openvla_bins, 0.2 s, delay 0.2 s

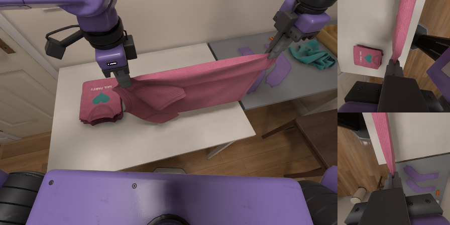R 306 -176 427, 0 45 89, -24 -87 44, 5. L -114 -82 379, 0 45 89, 24 87 -44, 5. Base. Head 2 63. Camera 1471, 0 -45 -89

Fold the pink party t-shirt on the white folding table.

128 128 127 128 128 128 10 128 128 128 128 128 128 5 128 128 128 128 128
